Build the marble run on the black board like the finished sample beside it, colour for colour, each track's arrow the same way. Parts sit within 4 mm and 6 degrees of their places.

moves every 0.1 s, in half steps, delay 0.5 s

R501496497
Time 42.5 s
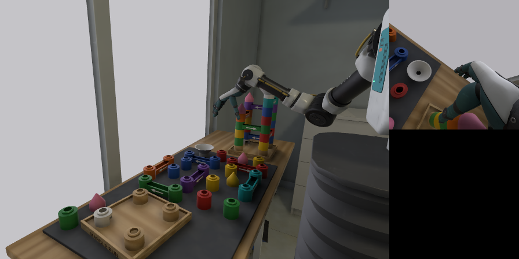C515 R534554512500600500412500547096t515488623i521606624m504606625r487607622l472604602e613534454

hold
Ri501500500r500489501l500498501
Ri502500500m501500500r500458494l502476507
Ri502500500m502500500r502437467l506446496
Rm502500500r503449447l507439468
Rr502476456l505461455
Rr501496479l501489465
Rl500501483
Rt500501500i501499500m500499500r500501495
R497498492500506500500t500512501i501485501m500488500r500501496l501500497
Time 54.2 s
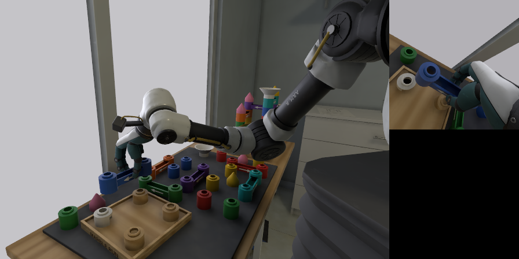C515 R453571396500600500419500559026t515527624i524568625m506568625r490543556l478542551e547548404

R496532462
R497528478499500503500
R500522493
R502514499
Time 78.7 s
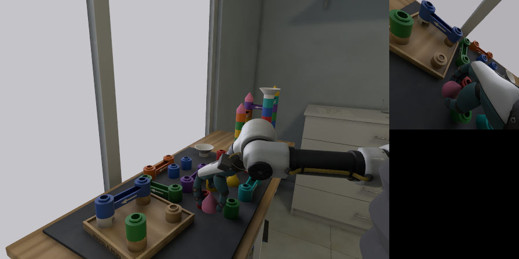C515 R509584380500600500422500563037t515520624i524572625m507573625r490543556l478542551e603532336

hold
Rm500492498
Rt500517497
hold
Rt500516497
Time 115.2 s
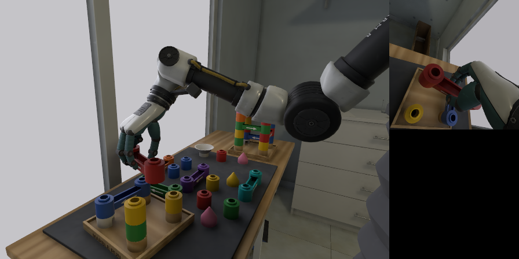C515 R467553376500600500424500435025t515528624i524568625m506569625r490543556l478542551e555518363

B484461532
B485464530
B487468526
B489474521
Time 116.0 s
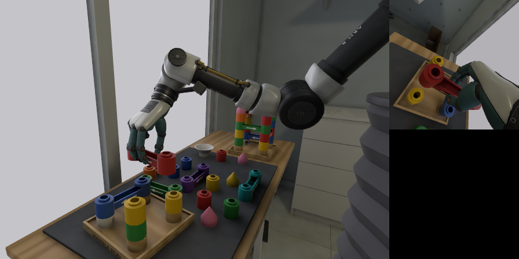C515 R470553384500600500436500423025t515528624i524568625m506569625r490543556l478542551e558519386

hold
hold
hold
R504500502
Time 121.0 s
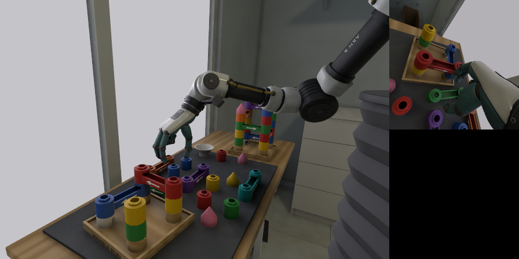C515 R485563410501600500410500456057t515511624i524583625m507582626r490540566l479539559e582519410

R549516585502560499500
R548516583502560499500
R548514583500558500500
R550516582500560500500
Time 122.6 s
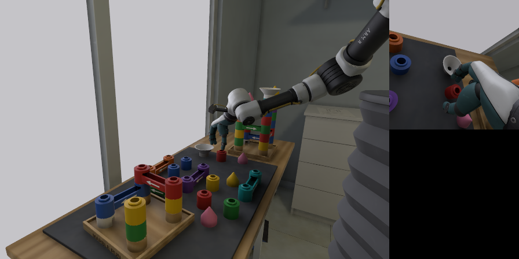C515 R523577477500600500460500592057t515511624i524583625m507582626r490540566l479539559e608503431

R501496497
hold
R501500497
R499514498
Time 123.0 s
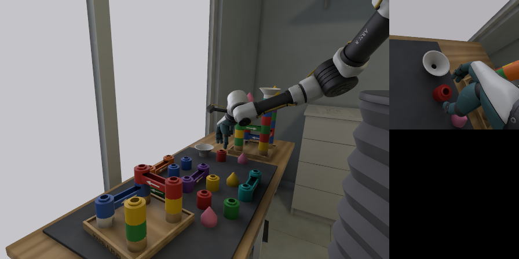C515 R528579485500600499480501598057t515511624i524583625m507582626r490540566l479539559e605504430

R499532498
R498542497
R498542497
R499532498
R501524497
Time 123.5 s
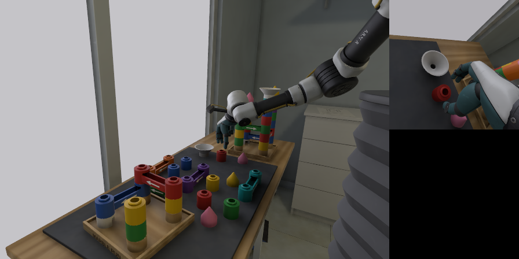C515 R528579485500600500480500598057t515511624i524583625m507582626r490540566l479539559e605504430

R501512497
R501508497
hold
hold
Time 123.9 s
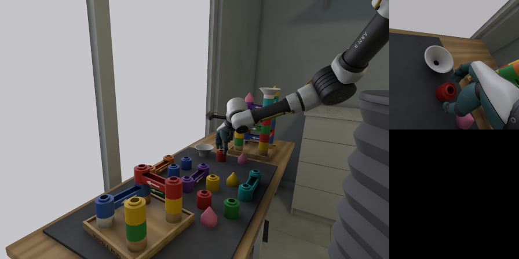C515 R528586485500600500480500598057t515511624i524583625m507582626r490540566l479539559e601510425

hold
Rt500507501i500494500m500494500
Rt500513501i500488500m500488500
Rt500502500i500499500m500499499
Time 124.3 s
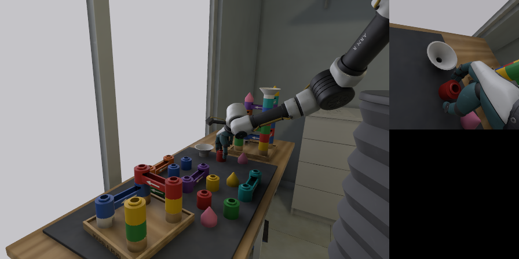C515 R528591485500600500480500598057t515511624i524583625m507582626r490540566l479539559e599513422

Rt500509499i500496500m500496499r500500499l500500499
Rt501520495i499491498m499491497r500500497l500500498
Rt502531491i498483496m499483495l501500497
Rt502528491i498484496r500500497
Rm500485496r500500497l501501498
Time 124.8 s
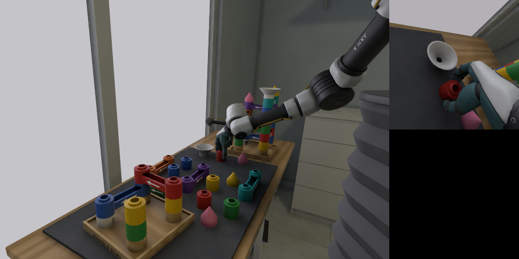C515 R528591485500600500480500598045t515516625i524577625m507576626r490540566l479539559e598513422

R501494497t502525492i499486497m500486496l500500498
R501478497t502523493i499487497m500487496r500500497l500500498
R499460496t501521495i499488498m500489497l500500498
R488446482500494500500t501518495i498490498m500490497r500501497l500501498
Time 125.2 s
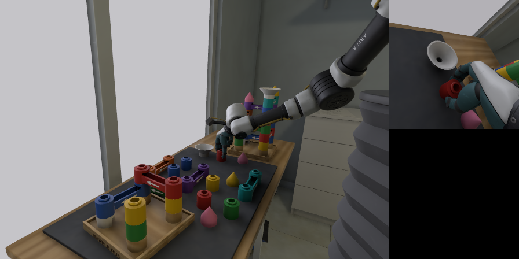C515 R528591485500600500480500598035t515523624i524574625m506573625r490540564l479539557e598513422

R475442462500488500500t501516497i498492499m500491498l500501498
R454442434500480500500t501514497i499493499m500492498r500501498l500501498
R441442414499476498500t500513497m500493498r500501498
R433446405499472498500t500513497i499494499l500501499
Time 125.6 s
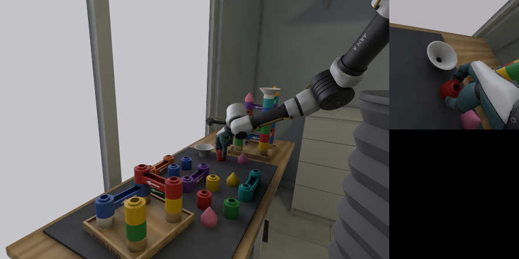C515 R528590485500600500480500598034t516524624i524573625m506573625r490540561l479540555e599512423

R430450405500472500500t500512497r499501499l500501499
R429456403500470500500r499502499
R429458403500470500500t500513497
R428460402498470501500t501515497i499493499
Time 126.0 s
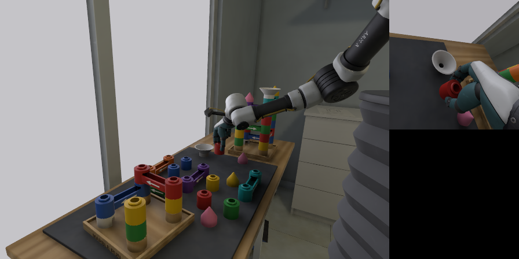C515 R523580479500600500473500596035t515523624i524573625m506572625r490541558l478541552e604508427

R428462402498470501500t501516497m501492498
R428464402500470500500i499492499
R428466402500470500500
R428468402500470500500
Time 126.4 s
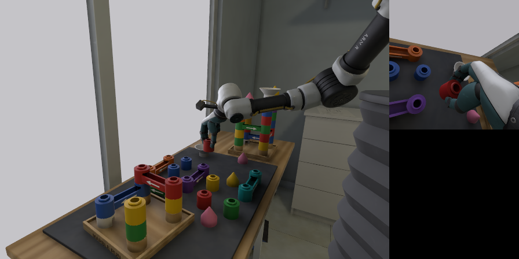C515 R510570461500600500455500589035t515522624i524573625m506572625r490542556l478542551e601512423

R427470400500470500500t500513497i499494499m500493498
R427474400500470500500t500512497
R427478400498470501500t500511498i499495499m500494498
R426480403498468501500
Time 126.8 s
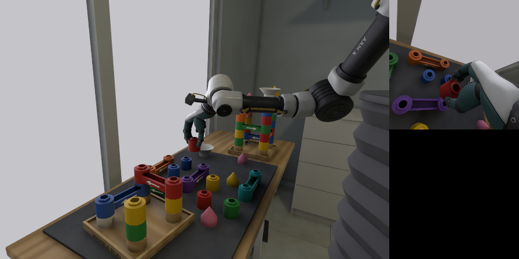C515 R496563441500600500437500578035t515523624i524573625m506573625r490543556l478542551e591521411

R426482403500468500500t501511498
R425486401500468500500
R424490399500470500500
R425492401499470503500t501513497
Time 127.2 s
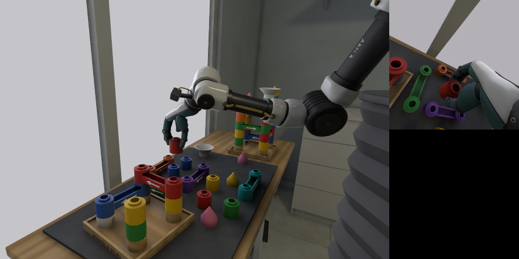C515 R481557422500600500423500563035t515522624i524573626m506573625r490543556l478542551e578526395

R425496401499470503500
R430500405498470501500
R435502413500472500500
R451504434501478502500t501513497i498493499m500493498
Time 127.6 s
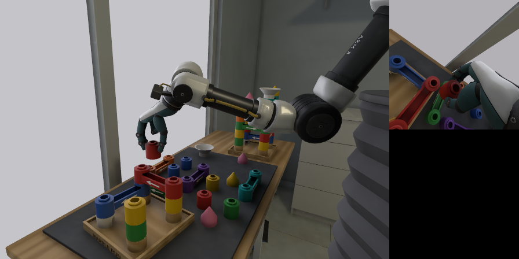C515 R466555402501600500411501545036t515522624i524573625m506572625r490543556l478542551e564525379

R469502456501486502500
R486500478
R497496492498498501500
hold
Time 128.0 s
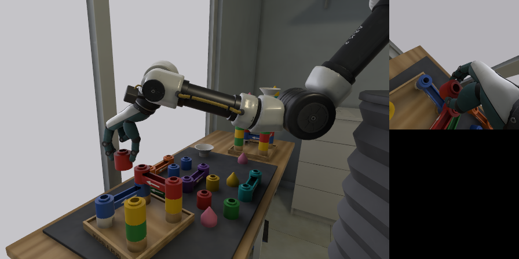C515 R451555383501600500403501526035t515522624i524573625m506573625r490543556l478542551e552519366

hold
hold
R502524496
R502550496498500501500
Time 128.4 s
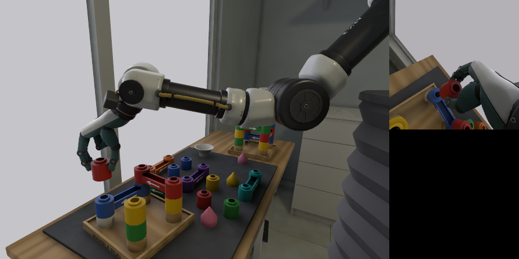C515 R443556373500600500401500515035t515522624i523573626m506573625r490543556l478542551e546514361

R505558497
R504540499498500501500
R503528498
R503520498
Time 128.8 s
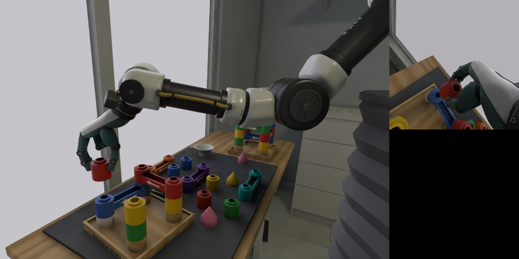C515 R443556373500600500401500514035t515522624i523573626m506573625r490543556l478542551e546514361

R501514497
R502510499
R502506499
R502504499
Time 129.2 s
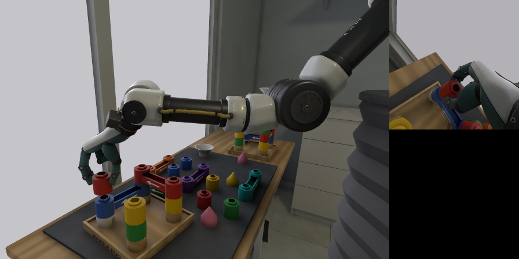C515 R443565373500600499401500514035t515522624i523573626m506573625r490543556l478542551e547515362

R502502499
hold
hold
Rt500507499i500497499m500497499
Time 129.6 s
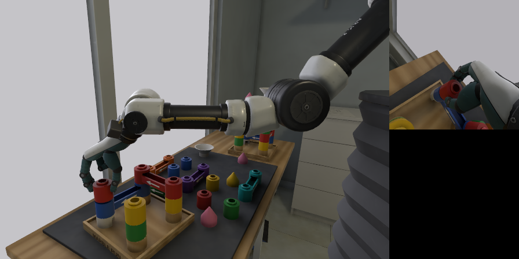C515 R443570373500600498401500514035t515522624i523573626m506573625r490543556l478542551e546515362

Rt500501500i500499500m500500501
Rt500498500i500502500m500502500
Rt500496500i500505500m500504500
Rt500490500i500510500m500510500r500499502l500499501
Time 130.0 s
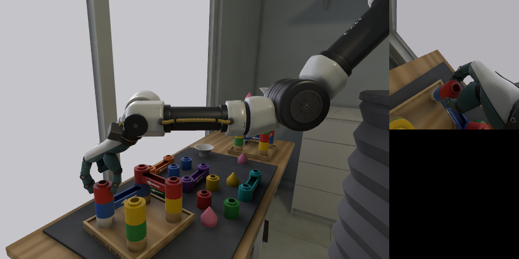C515 R443570373500600498401500514035t515522624i523573626m506572625r490543556l478542551e546515362

Rr501497503l501498505
Rt500494500i500505500m500505500r500499505l500499503
Ri500501500r500499503l501498505
R502496496r500501505l501499504
Rr500499505l501499504
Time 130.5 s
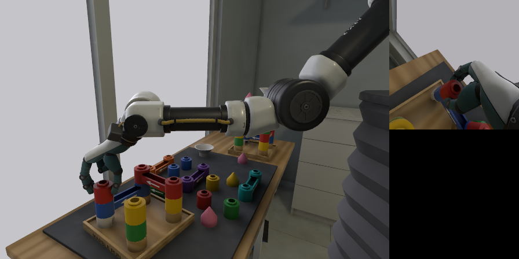C515 R443571373500600498401500514042t515519624i524576625m506576625r490543556l478542551e546515362

Rr500499505
Rr500500502l500500502
Rr500500501l500500501
hold
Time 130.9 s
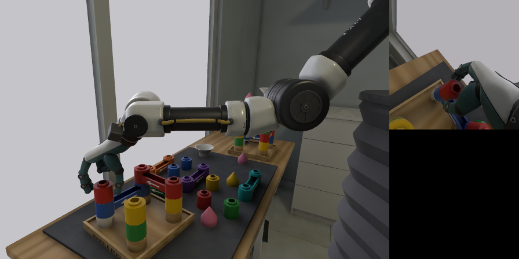C515 R443571373500600498401500514056t515511624i524583626m506582625r490541561l478540556e546515362

R502486499
R502468499
R507450503
R517440508
R541444526
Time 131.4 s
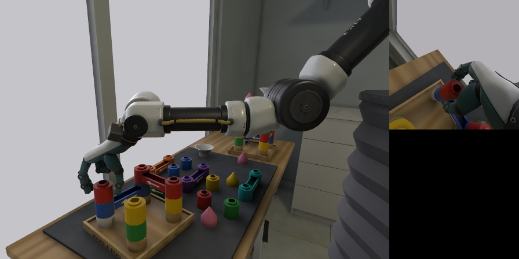C515 R443571373500600498401500514057t515511624i524583626m506582625r490540566l479539560e546515362

R570458545
R594476562
R603490566502500499500
R603500569
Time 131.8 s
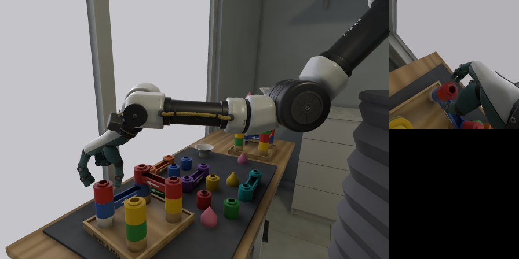C515 R444565373500600498401500515057t515511624i524583626m506582625r490540566l479539560e547515362

R603510569
R601516570
R600522568
R597528568
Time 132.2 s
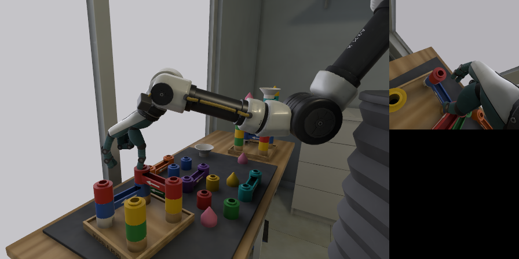C515 R458558383499600499401500515057t515511624i524583626m506582625r490540566l479539560e557523368

R597534568
R595538567
R592542566
R587546562
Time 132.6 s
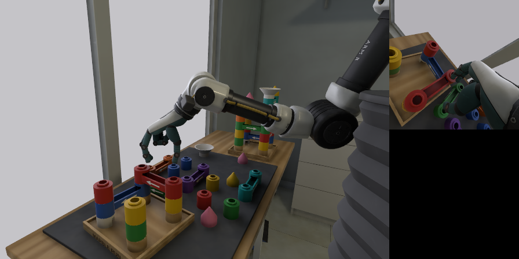C515 R478560397500600499401500515057t515511624i524583626m506582625r490540566l479539560e576529382

R580548560502500499500
R566542550
R548532536
R525516520
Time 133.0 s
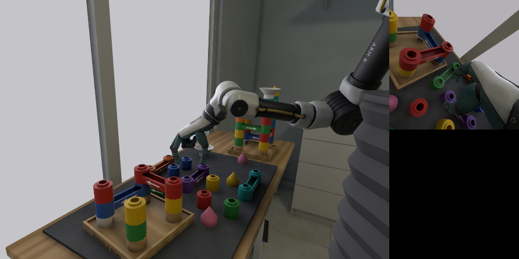C515 R497568411500600499401500515057t515511624i524583626m506582625r490540566l479539560e598526402

R510506508
hold
hold
hold
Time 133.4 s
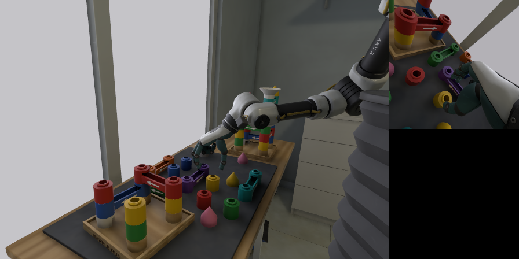C515 R512577422500600500401500514057t515511624i524583626m506582625r490540566l479539560e614515417

hold
hold
R496498498
hold
hold
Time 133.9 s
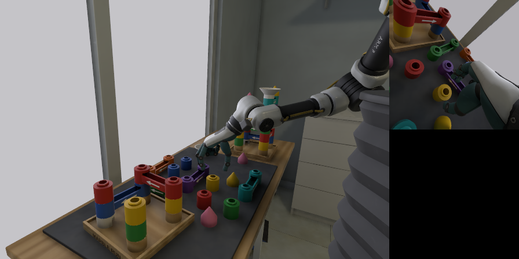C515 R514578424500600500401500515057t515511624i524583626m506582625r490540566l479539560e617513419

hold
R501516497
R499536498
R499546498
R498542497
R499534498
R499524498
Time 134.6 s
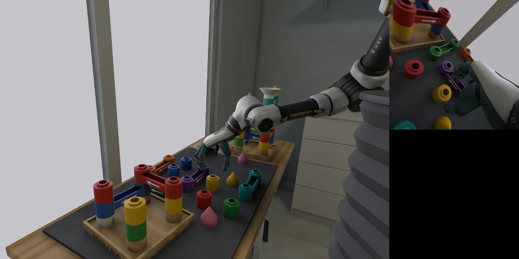C515 R514579424500600500401500515057t515511624i524583626m506582625r490540566l479539560e616513419

R499514498
R501508497
R499502498
hold
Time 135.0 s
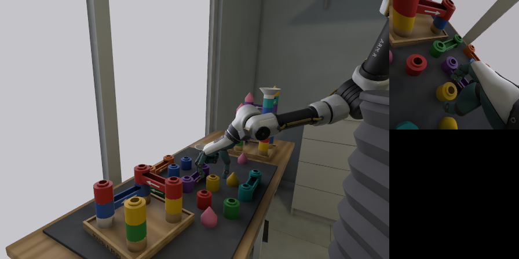C515 R514587424500600500401500515057t515511624i524583626m506582625r490540566l479539560e615518413

hold
hold
Rt500512500i500488500m500488500
hold
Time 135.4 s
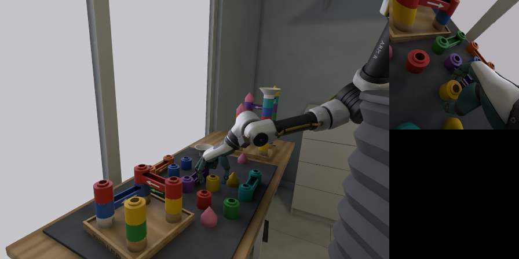C515 R514591424500600500401500515057t515511624i524583626m506582625r490540566l479539560e614520410

Rt500503500i500496500m500496500
Rt501508499i500497499m500497499r500500499l500500499
Rt501518496i499493498m500493497r500500497l501500497
Rt502529492i498486497m499486496
Rt502527492i498486497m499486496r500500497
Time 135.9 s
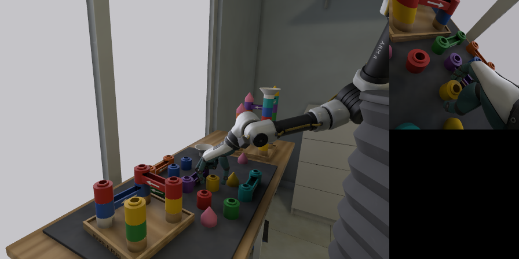C515 R514591424500600500401500515045t515516624i524577626m507576625r490540566l479539560e614520410

Rt502525493r500500497l501500498
R499488498t502523493i499488497m500487496l501500498
R501470497t501521495i499490498m500489497r500500497l500500498
R493452493t501518496i499492499m500491498r500500497l500500498
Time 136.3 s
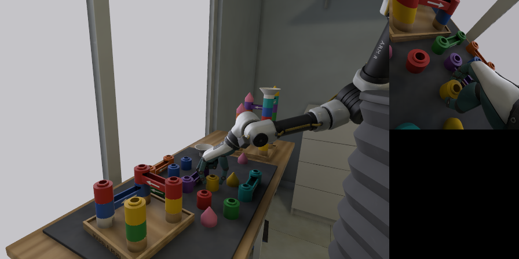C515 R514591424500600500401500515035t515523624i524573625m507573625r490540564l479539558e614520410

R479438483500498500500t500516497i499493499m500492498l500500498
R458430465500496500500t500513497i499493499m501493498r500501498l500501498
R438426450500494500500t500511498i499494499m501494498r500501498
R423428438500494500500t500510498i499495499l500501499
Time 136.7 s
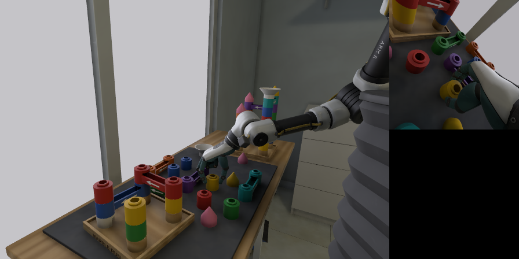C515 R514590424500600500401500515034t515523624i524572625m506572625r490540561l479539555e614520411

R415432436500494500500t500509498i500496499m500495498r499501499l500501499
R411438434500494500500t500508498
R411442434500494500500m500495499r499501499l500501499
R409446435500494500500t501511498i499496499m500494499r500502499
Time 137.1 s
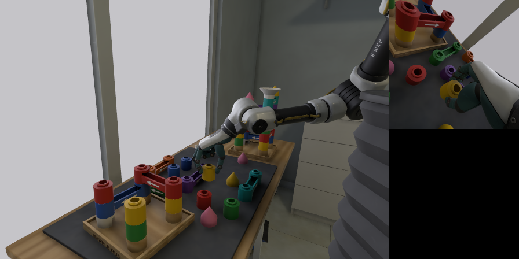C515 R509578420500600500401500513035t515523624i524572625m506573625r490540558l479540553e613518414

R407450435500494500500t501515497i499494499m500493498
R407454435500492500500m500492498
R404458434500492500500
R402462435500494500500
